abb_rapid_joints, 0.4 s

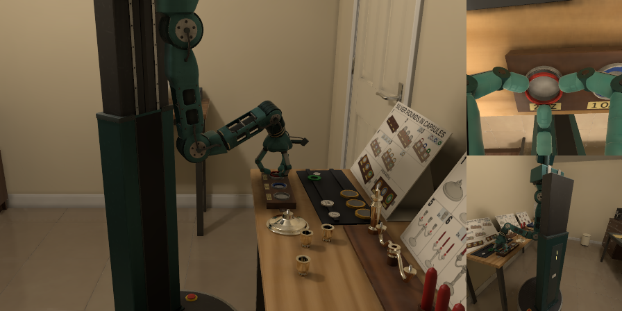R joints -58 -1 116 22 -81 148, 225 308 32, 0 0 -100, 6 -100 0, 39, tips 0 -28 136, 24 14 136, -24 14 136. Torso joints 672. Base. Camera 968 -994 602, -55 77 -32, 81 58 0
MoveAbsJ [-57.7,-1.0,115.9,22.5,-81.4,147.7], vmax, fine, tool0;
g_MoveTo 39.0;
Set_thumb [0.0,-28.3,135.9];
Set_index [23.7,13.7,136.4];
Set_middle [-23.9,13.8,136.3];
Set_torso [671.9];
Set_base [0.0,0.0,0.0];

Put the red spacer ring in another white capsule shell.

MoveAbsJ [-57.7,-1.4,115.0,22.5,-80.1,147.2], vmax, fine, tool0;
g_MoveTo 24.2;
Set_thumb [0.0,-26.0,134.6];
Set_index [19.8,11.7,134.8];
Set_middle [-20.5,11.9,134.7];
